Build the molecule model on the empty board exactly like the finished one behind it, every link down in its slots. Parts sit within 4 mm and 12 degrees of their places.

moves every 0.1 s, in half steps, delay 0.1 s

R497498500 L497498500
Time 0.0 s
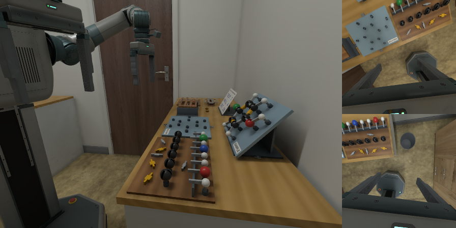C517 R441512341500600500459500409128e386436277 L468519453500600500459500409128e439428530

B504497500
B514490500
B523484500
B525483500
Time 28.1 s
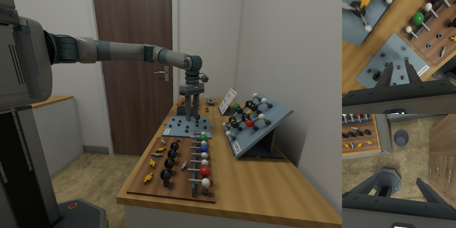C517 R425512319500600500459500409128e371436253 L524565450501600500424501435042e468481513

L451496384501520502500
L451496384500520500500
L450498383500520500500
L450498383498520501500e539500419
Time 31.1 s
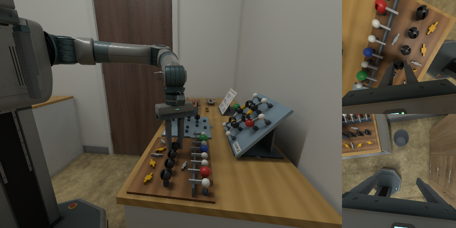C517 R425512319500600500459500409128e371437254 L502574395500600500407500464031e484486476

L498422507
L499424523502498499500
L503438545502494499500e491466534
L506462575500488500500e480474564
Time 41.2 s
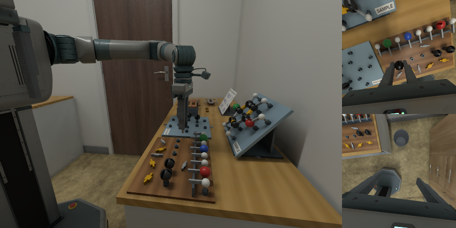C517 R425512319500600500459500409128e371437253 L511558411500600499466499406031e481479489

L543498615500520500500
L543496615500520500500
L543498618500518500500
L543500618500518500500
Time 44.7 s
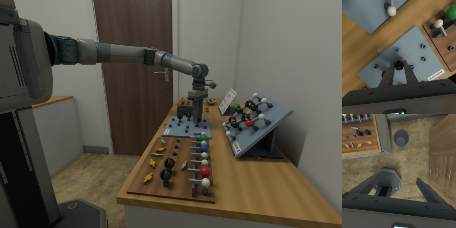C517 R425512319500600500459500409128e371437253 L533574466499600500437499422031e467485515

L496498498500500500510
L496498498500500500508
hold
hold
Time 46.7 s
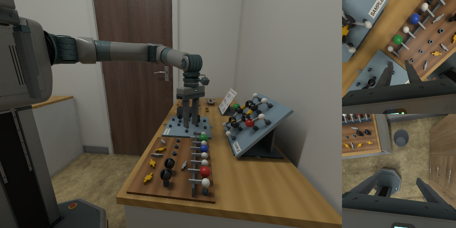C517 R425512319500600500459500409128e371437253 L519565427500600500422500437042e476482501

L453498380500518500500
L455498379500518500500
L454496377500518500500
L452498379500518500500
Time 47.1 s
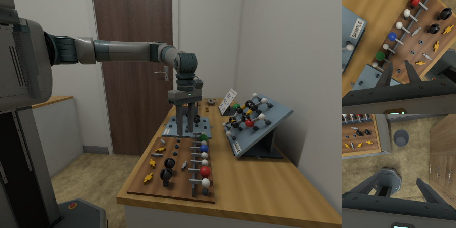C517 R425512319500600500459500409128e371437254 L511564406500600500416500446042e482482486

L453498380497518500500
L455498379497518500500e519502398
L456498381497518500500
L458498389500516500500
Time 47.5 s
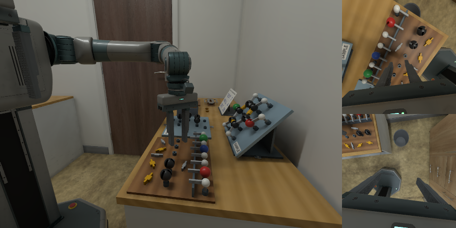C517 R425512319500600500459500409128e371437253 L503564385500600500411500455042e486483470

L461502404500516500500
L471512427499512498500
L481524452499510498500
L489538476
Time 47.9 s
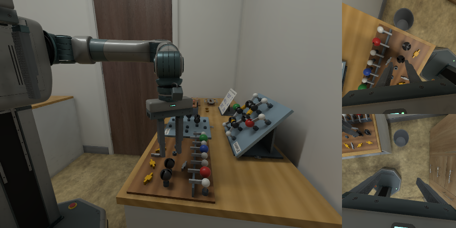C517 R425512319500600500459500409128e371437253 L498566369500600500407500463042e487483454

L496546491
L497542500e498522491
L498530501
L498516501
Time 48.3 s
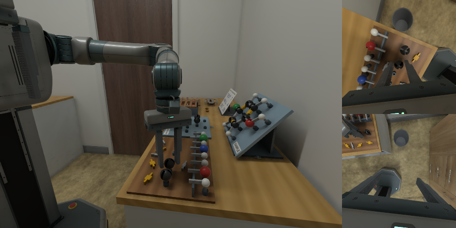C517 R425512319500600500459500409128e371437253 L497573367500600500406500465042e487488450

hold
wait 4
L500498503
hold
hold
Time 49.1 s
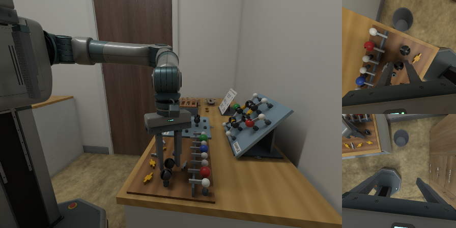C517 R425512319500600500459500409128e371437253 L497575367500600500406500465042e487489450

hold
L498498501500500500496
hold
L498498501500500500496
hold
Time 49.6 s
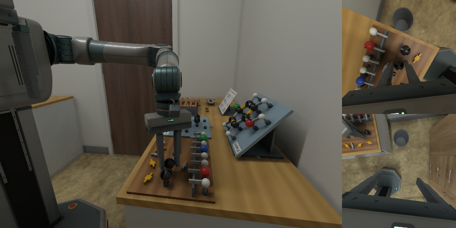C517 R425512319500600500459500409128e371437253 L497575367500600500406500465038e487489450

L498498501500500500496
hold
L498498501500500500496
hold
L498494501
L498482501
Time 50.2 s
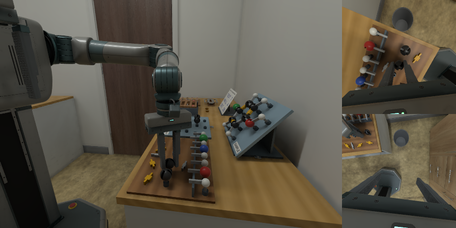C517 R425512319500600500459500409128e371437253 L497575367500600500406500465031e487489450

L500462503
L500438503
L499422508
L499424523500504500500
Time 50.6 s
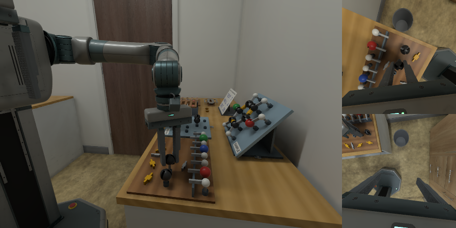C517 R425512319500600500459500409128e371437253 L497570367501600500406500465031e487486450

L503438548500506500500e501466544
L506462578500510500500e496478572
L510482604501514502500e492488596
L511494619501516502500e487498610
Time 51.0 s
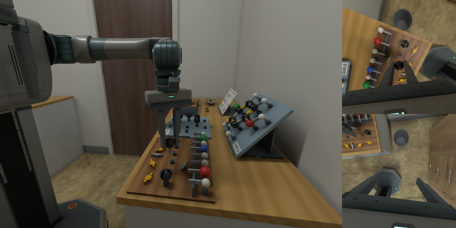C517 R424512319500600500459500409128e371437253 L498559374501600500405501468031e487480458

L511498626501518502500e481500612
L511498626500518500500e475500613
L510498627500518500500e469500613
L511498626500518500500e464498606
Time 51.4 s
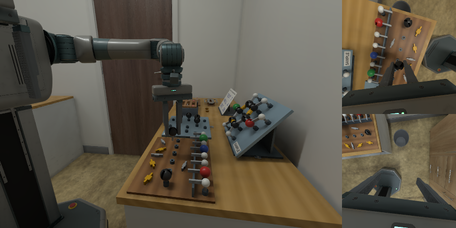C517 R425512319500600500459500409128e371437253 L500558394500600499403500478031e484479478

L511498626501518502500e460498604
L511498626501518502500e457502599
L509498626501516502500e451500599
L509498626502516499500
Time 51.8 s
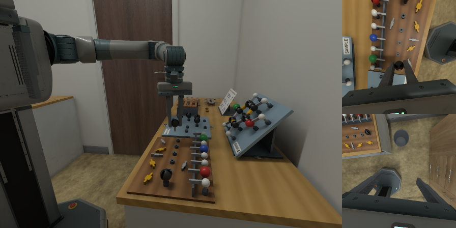C517 R425512319500600500459500409128e371437253 L503558416500600499401500489031e477479497

L510498624502518499500
L511500626502518499500
L511504626500518500500
L511516626500516500500
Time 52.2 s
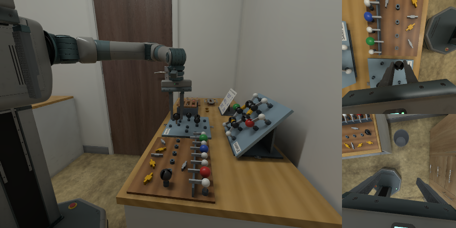C517 R425512319500600500459500409128e371437253 L505558438500600499400500499031e467479514

L510530624500516500500
L510544614502516499500
L508550601502516499500e459506543
L506542575502514499500e473504525
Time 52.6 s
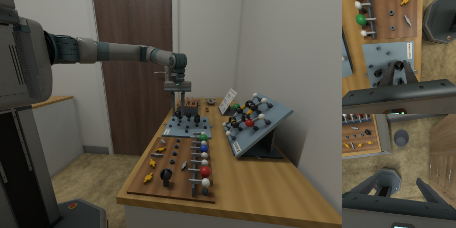C517 R425512319500600500459500409128e371437253 L507563459500600499400500509031e457481527

L504528549502510499500
L501514524
hold
L497498502
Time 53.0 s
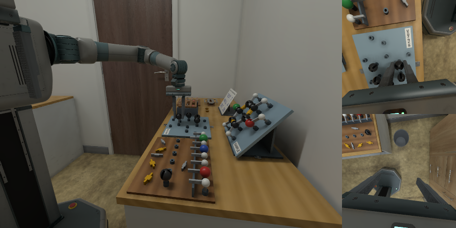C517 R425512319500600500459500409128e371437253 L508569470500600500401500516031e452482531

hold
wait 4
L498498497
hold
hold
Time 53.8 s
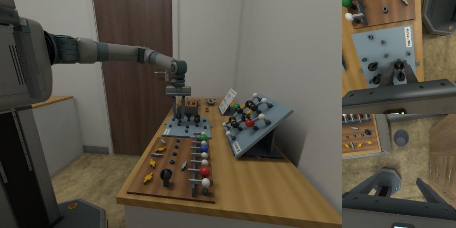C517 R425512319500600500459500409128e371437253 L508569470500600500401500516031e452482532

hold
hold
L498498497498502501500
L498502497497502500500
L499506498
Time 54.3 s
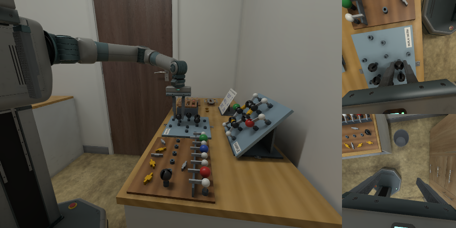C517 R425512319500600500459500409128e371437253 L508570470500600499401500516031e452482531

L497508500
L497510500
L497512500
L496512498
